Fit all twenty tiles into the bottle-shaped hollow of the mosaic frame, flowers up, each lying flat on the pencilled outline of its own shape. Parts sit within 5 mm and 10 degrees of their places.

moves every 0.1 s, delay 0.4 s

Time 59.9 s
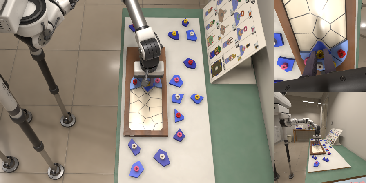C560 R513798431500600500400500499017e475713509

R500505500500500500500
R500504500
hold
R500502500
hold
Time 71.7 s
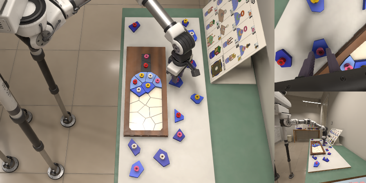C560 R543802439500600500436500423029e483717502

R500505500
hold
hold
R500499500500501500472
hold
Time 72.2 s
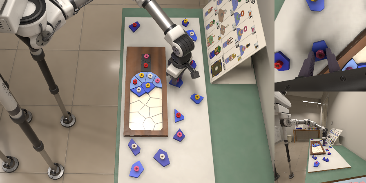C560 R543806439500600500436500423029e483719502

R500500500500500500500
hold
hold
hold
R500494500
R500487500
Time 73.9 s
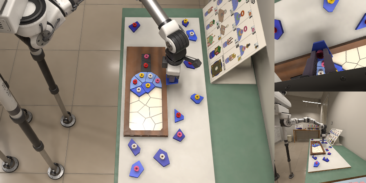C560 R536793434500600500495500400016e481709502

R483500488500456500500
R484501489500459500500
R486503490500465500500
R491507493500476500500
R495510496500486500500
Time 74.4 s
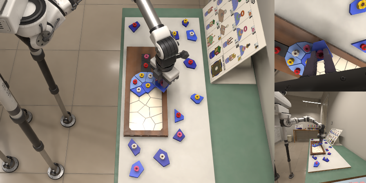C560 R526793427500600500570500429016e481705501

R498509499500493500500
R499506500
R500503500
hold
hold
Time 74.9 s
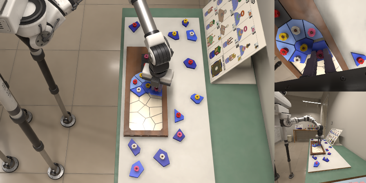C560 R521797423500600500595500469016e483703498

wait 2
R500501500
R500503500
R500505500
R500506500500499500500
R500506500
R500505500
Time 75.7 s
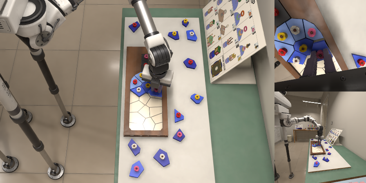C560 R521798424500600500595500470016e483704498

R501504501
R501503501
R501502501
hold
R500501500
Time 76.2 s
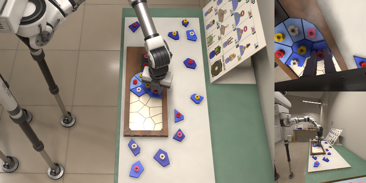C560 R521801423500600500596500471016e484705498

hold
hold
R500500500500500500512
hold
hold
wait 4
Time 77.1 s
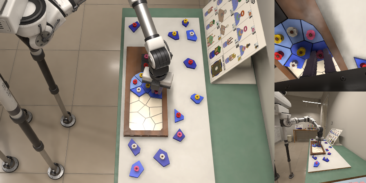C560 R521802424500600500596500470016e484706498

hold
R500495500
R500490499
R503485496500501500500
R508483490500502500500
R518489479500503500500
R527496468500504500500
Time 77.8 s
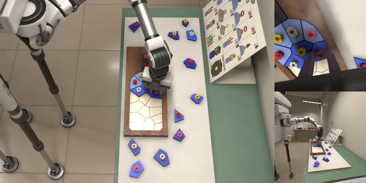C560 R521801424500600500596500471028e484705498

R533501460500505500500
R535504458500506500500
R530510465500505500500
R522515474499504500500
R513514486
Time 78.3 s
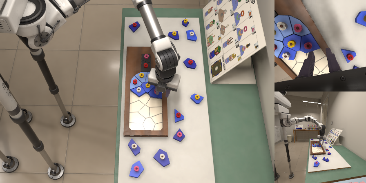C560 R528795415500600500594500467028e489705491

R505509495500501499500
R501504499
hold
hold
R500500500
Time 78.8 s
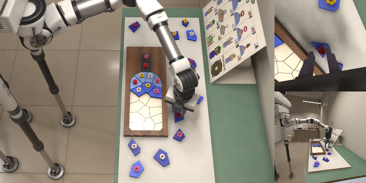C560 R541801399499600500591501459028e499713474

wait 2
R500504500
R500509500
R500510500
R500509500
hold
R500502500
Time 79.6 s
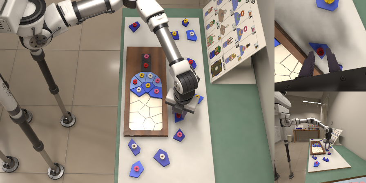C560 R542802398500600500591500459028e499714473

hold
R500500500500500500472
hold
hold
hold
hold
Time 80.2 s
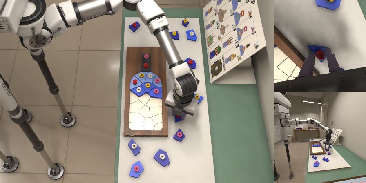C560 R542806398500600500591500459028e499715473

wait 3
R500494500
R500486500
R496476501
R491471504
R479477510e489485520
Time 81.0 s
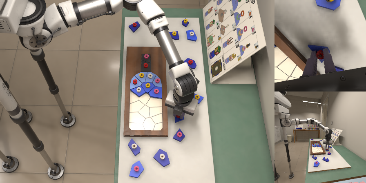C560 R542806398500600500591500459017e499715473

R466488515500499500500
R457496520
R451499522500499501500
R448501523500499501500
R448501524
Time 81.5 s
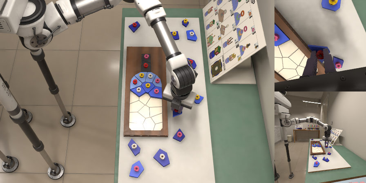C560 R537795400500600500591500459017e496708477

R452502522500499501500
R459503519
R471507512
R483510507
R493510503
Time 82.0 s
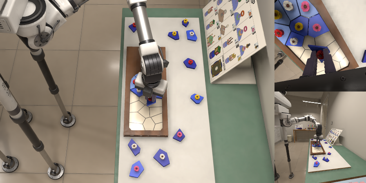C560 R512793413501600500592499460017e486701493

R498507501
hold
hold
hold
hold
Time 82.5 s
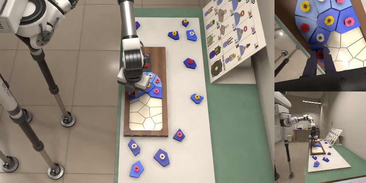C560 R498797419500600500592500461017e480700500

hold
R501501500
R501504501
R500506501
R500506500
R500505499
R500505500
R499504501
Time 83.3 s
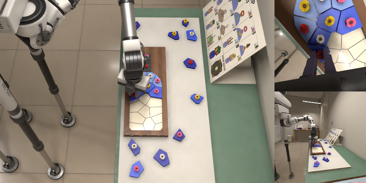C560 R498799419500600500592500461017e481701499

R499503501
R500502501
R500502500
R500501500
hold
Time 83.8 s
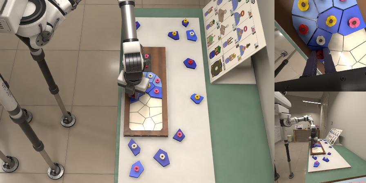C560 R498802419500600500592500461017e482702499

R500501500500499500500
hold
hold
R500501500500500500512
hold
hold
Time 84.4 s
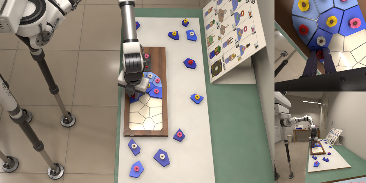C560 R498802419500600500592500462017e482703499

hold
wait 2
R500494500
R501488500
R506484500500501500500
R514483500500503500500
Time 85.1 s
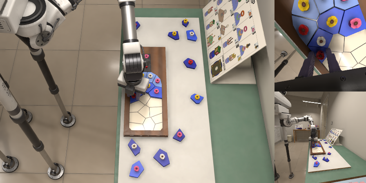C560 R498802419500600500592500462029e482703499

R530489500500507500500
R545496500500510500500
R556500500500512500500
R563500500500513500500
R566499500500514500500
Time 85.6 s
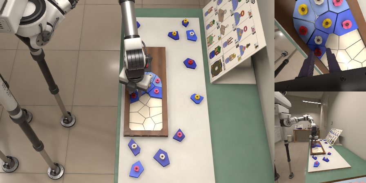C560 R501796419500600500592500460029e480699499

R566500500500514500500
R565501500500514499500
R562504500500513499500
R551510500500511499500
R538515500500508499500
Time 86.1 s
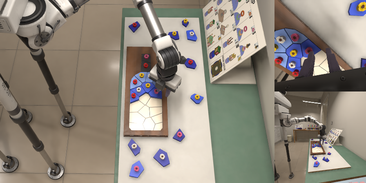C560 R531795419499600500580501441029e488705493

R522514500500505499500
R509510499
R502505499
R500502500
R500501500500500499500
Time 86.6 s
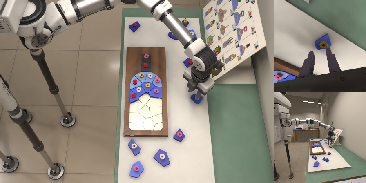C560 R560799419499600500566501425029e497716479

R500500500
hold
hold
hold
R500505500
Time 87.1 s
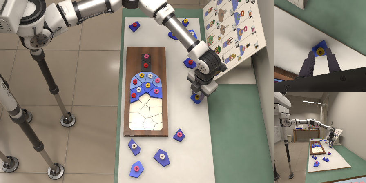C560 R562802418500600500564500423029e498718478

R500509500
R500510500
R500508500
R500505500
hold
hold
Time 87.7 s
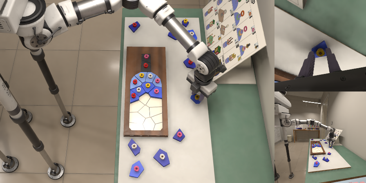C560 R562804418500600500564500423029e498719477

R500500500500500500472
hold
hold
hold
hold
hold
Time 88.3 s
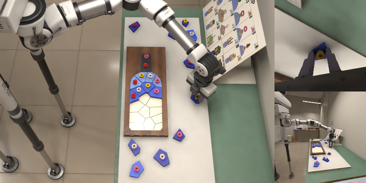C560 R562806418500600500564500423029e498720477

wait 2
R499494500
R499486500
R497476499500503500500
R492471499500508500500
R480477500500518501500
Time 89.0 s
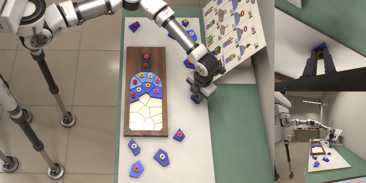C560 R562806418500600500564500423017e498720477

R468487500500528501500
R458496498500536501500
R453499498500541500500
R451501498500544501500e485498524
R450501498500545501500
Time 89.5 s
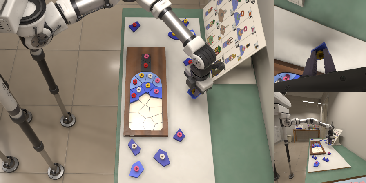C560 R556794418500600500548500412017e496713481

R450501498500545501500
R451500498500543501500
R455501499500540501500
R461504499500535501500
R473508499500524501500
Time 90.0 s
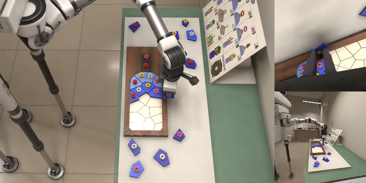C560 R530794418501600500472500404017e488710493

R485510499500514501500
R494509500500506501500
R498506500
R500503500
hold
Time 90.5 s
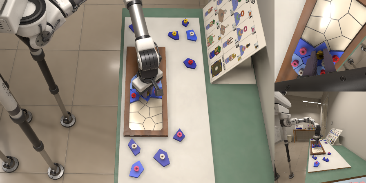C560 R510796417500600500422500438017e483709500

hold
R500500500
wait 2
R500501500
R500503500
R500505500
R500506500
R500506500
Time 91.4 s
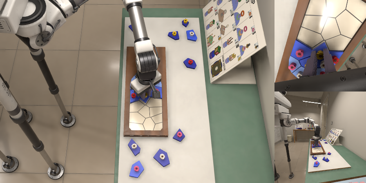C560 R510798417500600500420500440017e484711500

R499505500500501499500
R499504500
R499503501500500500500
R500503500
hold
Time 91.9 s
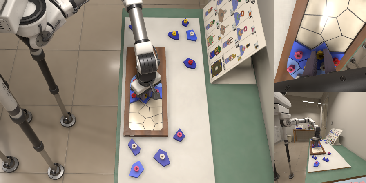C560 R510801417499600500420499440017e484712499

hold
hold
R500501500500500500512
hold
hold
hold
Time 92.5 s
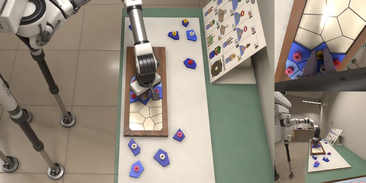C560 R509802417500600500420500441017e484713499

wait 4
R500494500
R500488501
R503484505500502500500
R507483511500504500500
R515489524500508500500
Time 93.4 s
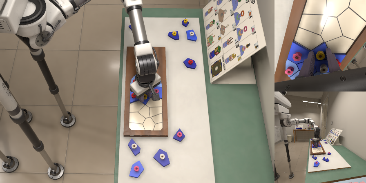C560 R509802417500600500420500441029e484713499

R522496535500512500500
R528500544500515500500
R532500549500517500500
R533500552500518500500
R533500552500519500500
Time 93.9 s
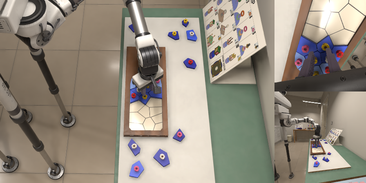C560 R513795423500600500416500446029e480709503

R533499551501519500500
R533499551501518500500
R533500551500518500500
R533500551500518500500
R533499551500518500500
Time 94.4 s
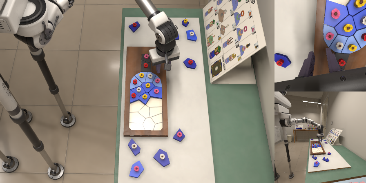C560 R530795448500600499403500475029e471711513

R533500551500519500500
R533501550500518499500
R531504547501517499500
R526510539501514499500
R520515528501511499500
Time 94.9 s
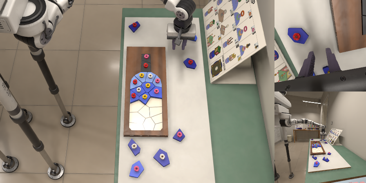C560 R548795476499600500400499508029e469715515

R511514516501506500500
R505510506501503500500
hold
R501501499500500499500
R500500500
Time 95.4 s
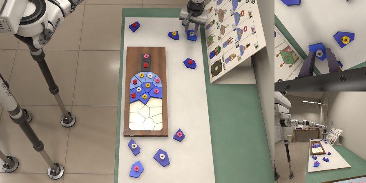C560 R563799499500600499406500535029e475723511

hold
hold
hold
R501505499
R501509498
